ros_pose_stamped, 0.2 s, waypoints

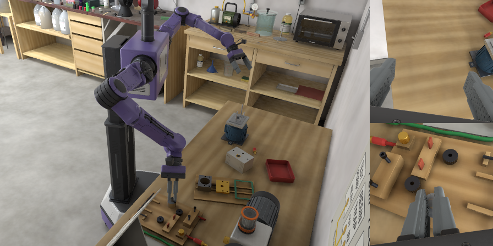R 285 -598 56, 9 -69 -72, -99 -13 0, 11. L 561 281 272, 57 -51 -64, -66 -75 0, 94. Base. Camera 393 -1442 934, -8 84 -53, 99 13 6
right_pose: {position: {x: 0.2854, y: -0.5980, z: 0.0564}, orientation: {x: 0.696, y: -0.612, z: 0.282, w: 0.247}}
right_gripper: {position: 0.0110}
left_pose: {position: {x: 0.5611, y: 0.2806, z: 0.2722}, orientation: {x: 0.849, y: -0.318, z: 0.395, w: 0.150}}
left_gripper: {position: 0.0940}
base: {forward: 0.0000, left: 0.0000, turn_left: 0.000}

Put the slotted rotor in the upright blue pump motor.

right_pose: {position: {x: 0.2904, y: -0.5923, z: 0.0798}, orientation: {x: 0.700, y: -0.608, z: 0.283, w: 0.246}}
right_gripper: {position: 0.0003}
